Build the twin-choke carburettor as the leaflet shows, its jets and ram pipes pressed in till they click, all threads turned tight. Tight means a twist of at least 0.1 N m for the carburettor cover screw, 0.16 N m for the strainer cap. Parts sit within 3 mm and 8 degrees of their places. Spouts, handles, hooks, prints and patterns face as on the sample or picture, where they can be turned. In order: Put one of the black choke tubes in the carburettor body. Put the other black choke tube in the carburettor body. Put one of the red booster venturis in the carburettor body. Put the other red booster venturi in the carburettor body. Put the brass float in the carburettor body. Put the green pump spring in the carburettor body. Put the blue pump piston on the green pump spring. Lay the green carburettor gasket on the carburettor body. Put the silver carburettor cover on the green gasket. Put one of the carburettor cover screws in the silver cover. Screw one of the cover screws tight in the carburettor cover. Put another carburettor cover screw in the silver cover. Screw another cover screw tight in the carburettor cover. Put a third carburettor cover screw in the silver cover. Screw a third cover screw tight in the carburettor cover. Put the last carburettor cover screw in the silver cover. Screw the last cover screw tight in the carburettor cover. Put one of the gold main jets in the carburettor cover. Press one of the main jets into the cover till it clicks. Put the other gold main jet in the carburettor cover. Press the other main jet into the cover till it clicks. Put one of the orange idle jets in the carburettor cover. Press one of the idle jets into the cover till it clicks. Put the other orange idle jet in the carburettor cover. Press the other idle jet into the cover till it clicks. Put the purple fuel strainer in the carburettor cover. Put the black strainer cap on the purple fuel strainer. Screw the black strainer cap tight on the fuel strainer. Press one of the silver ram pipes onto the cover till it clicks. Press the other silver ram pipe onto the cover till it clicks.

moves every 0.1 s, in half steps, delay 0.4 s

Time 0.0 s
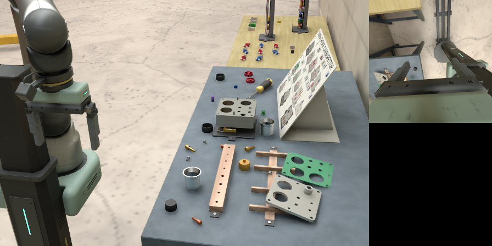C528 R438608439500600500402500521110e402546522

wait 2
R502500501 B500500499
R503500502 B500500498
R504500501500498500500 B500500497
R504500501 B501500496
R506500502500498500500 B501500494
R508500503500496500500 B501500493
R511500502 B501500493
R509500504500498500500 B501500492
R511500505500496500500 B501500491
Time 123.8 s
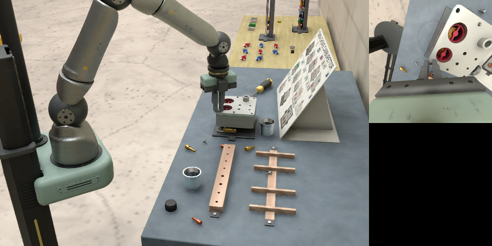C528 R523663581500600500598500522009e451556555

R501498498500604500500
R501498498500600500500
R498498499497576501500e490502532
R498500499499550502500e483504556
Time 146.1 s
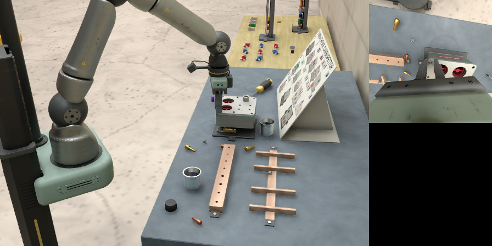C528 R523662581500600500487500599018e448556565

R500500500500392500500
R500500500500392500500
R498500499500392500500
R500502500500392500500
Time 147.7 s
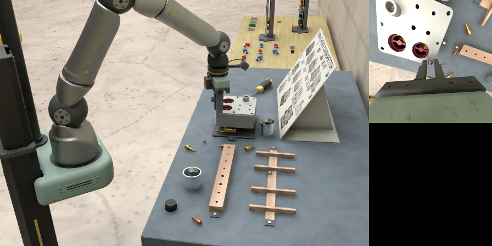C528 R523662581500600500529499404018e453557548

R500500500500500500500
R500500500500500500482
R500500500
hold
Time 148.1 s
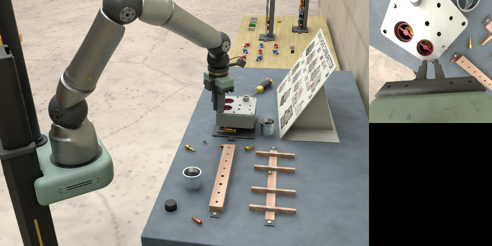C528 R523662581500600500551500414018e458561535

hold
hold
hold
hold
hold
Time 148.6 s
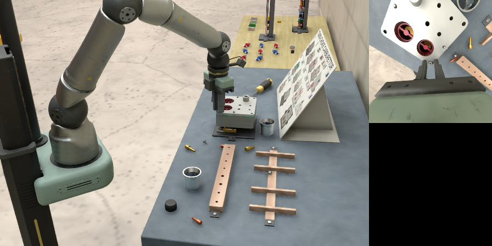C528 R523662581500600500551500414018e458561535

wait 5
R500502500
hold
hold
R501502498500544500500e503504492
R501502498500588500500
R500502500500604500500
R500502500500606500500
R500502500500606500500
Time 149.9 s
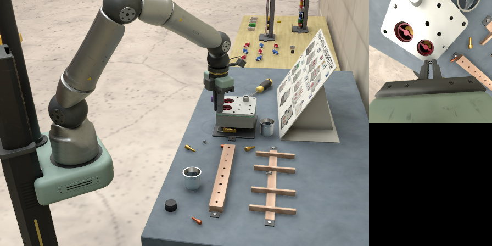C528 R523662581500600500551500414009e458561535

R500502500500606500500
R500502500500606500500
R500502500499604502500
R500502500499604502500
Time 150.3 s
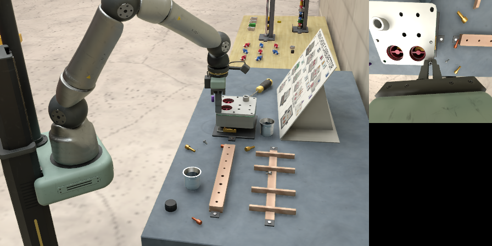C528 R523663581500600501481501402009e456559539

R500502500498604499500
R500502500498604499500
R500502500500604500500
R500502500500604500500
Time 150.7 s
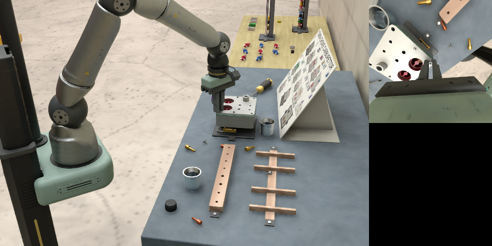C528 R523663581500600501416500445009e454557545

R500502500500604500500
R500502500500606500500
R500500500500604500500
R500500500500604500500
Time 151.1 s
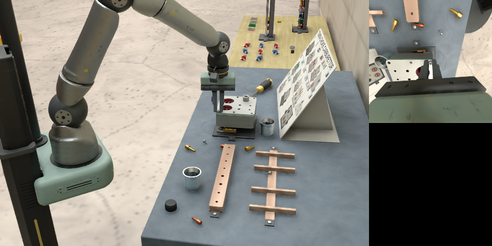C528 R523663581500600500402500522009e452556551

R500500500500604500500
R500500500500604500500
R501500498500606500500
R501500498500606500500
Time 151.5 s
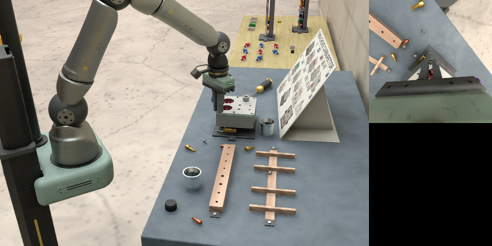C528 R523663581500600500448500585009e450556555

R501500498500604500500
R500500500500604500500
R500500500500604500500
R501500498500604500500
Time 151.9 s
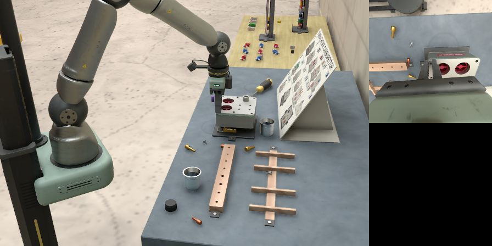C528 R523663581500600500525500597009e449556559

R501500498500604500500
R500500500500606500500
R500500500498606499500
R502500501498604499500
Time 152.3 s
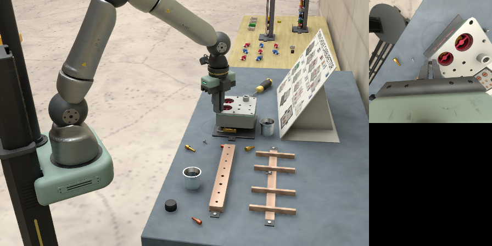C528 R523663581500600500587500549009e448556564

R502500501500604500500
R502500501500606500500
R502500501500604500500e495502514
R501500498500582500500
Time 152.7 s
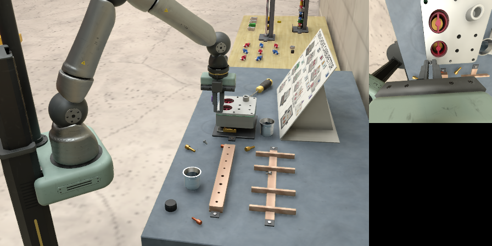C528 R523663581500600500596500472009e447556568

R499500497500558500500
R500500500498548499500e492506536
R498502499500548500500e486520575
R500500500500538500500e484524576
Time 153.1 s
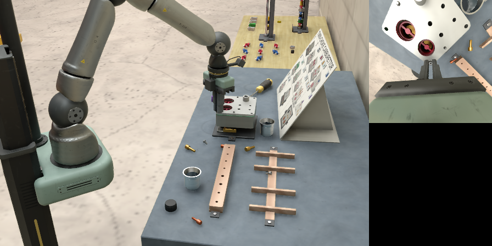C528 R523663581500600500548500412008e446557572

hold
hold
hold
R501500498498500499510
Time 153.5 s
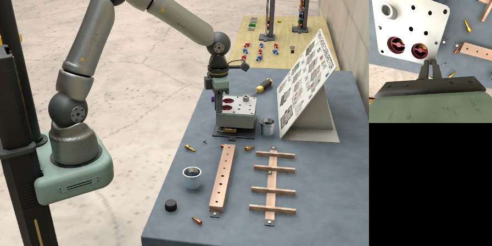C528 R523663581500600501509501400009e444559581

R500500500500500500509
R500500500
hold
hold
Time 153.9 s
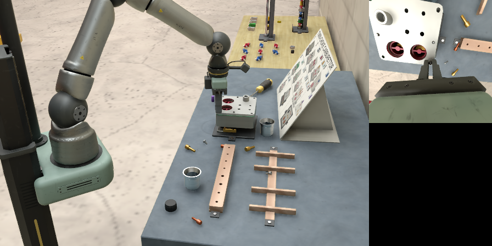C528 R523663581500600501502501400009e443561585

hold
R500490500
R500482500498494499500e490500508
R500486500498454499500e492502509
R500496500500412500500e501496491
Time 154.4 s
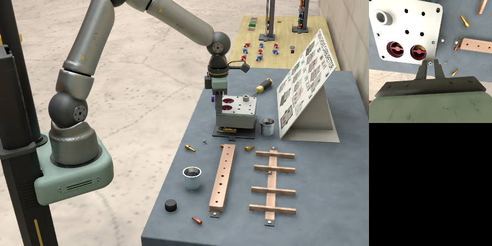C528 R523663581500600501502501400018e443561585

R501500498502396501500
R500500500500392500500e508486460
R500498500500392500500
R500498500500392500500
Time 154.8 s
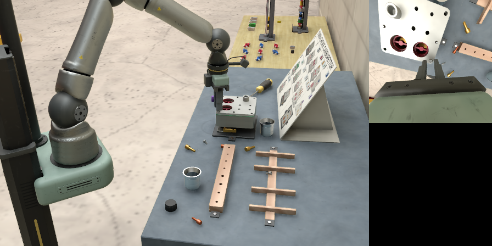C528 R523660581500600500526500403018e442560586

R500500500500392500500
R500500500500392500500
R500500500500392500500
R500500500500392500500
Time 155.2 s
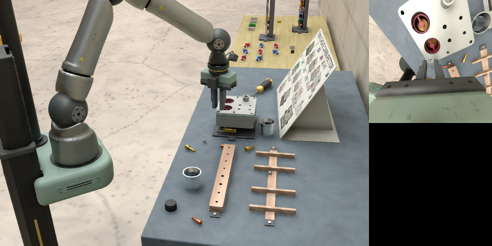C528 R523660581500600500588500453018e443558579

R500500500500392500500
R500500500500392500500
R500500500500392500500
R500500500500392500500
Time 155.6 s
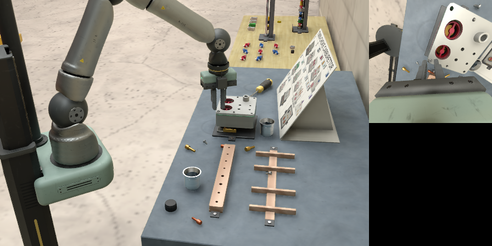C528 R523660581500600500594500533018e445556573

R500500500499392502500
R500500500499392502500
R500500500500392500500
R500500500500392500500
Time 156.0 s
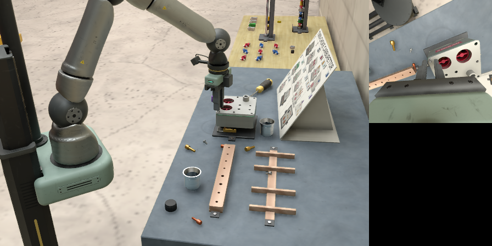C528 R523660581500600500539500592018e446556568

R500500500500392500500
R500500500500400500505
R496500495497432498500
R491502492492466494500
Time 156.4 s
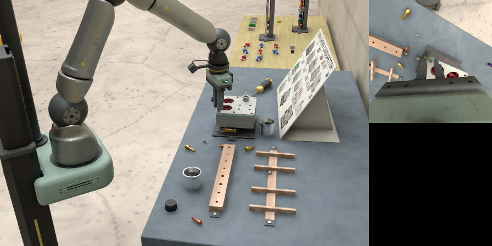C528 R523660581500600500458500591018e447555564

R487504487487478491500
R485506483483476489500
R485506483481474489500
R485506483480474491500
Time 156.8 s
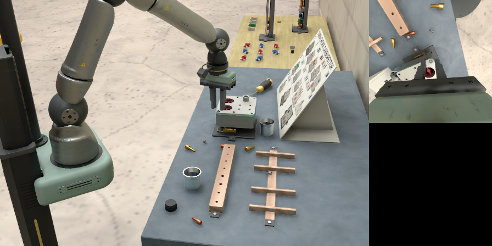C528 R522660580502600498414503550023e447555561

R484504484480474491500
R485504483480474491500
R485504483478474493500
R485504483477474494500
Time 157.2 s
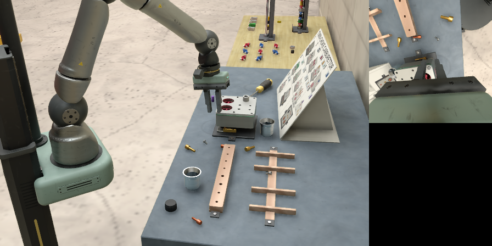C528 R519661577511598486406515532023e442553561

R482504483477474494500
R482504483477476494500
R485504483476476496500
R487506484475476498500
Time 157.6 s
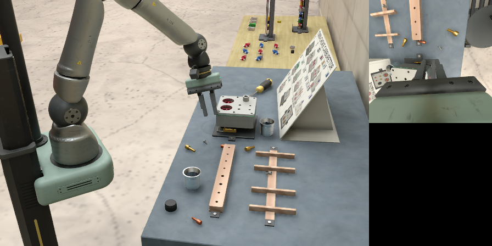C528 R516662573521594474403524509023e438551562

R489508488475478498500
R491510489473478496500
R492512490472478498500
R496514492474478499500
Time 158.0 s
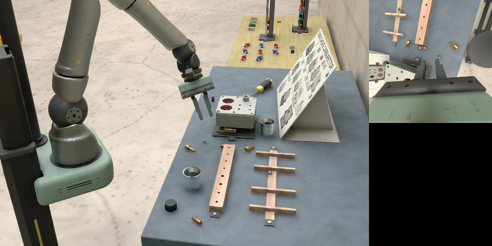C528 R512663569530588462405526486023e434550564

R500516493473480501500
R501518496471480500500
R501520498471480500500
R502520497472482503500
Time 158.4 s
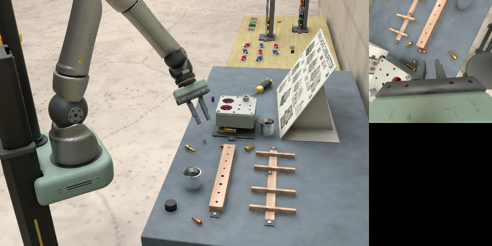C528 R510666567539578451409523465023e435551567

R502520497471484504500
R502522497472484503500
R501524498482490502500
R500524500492496502500
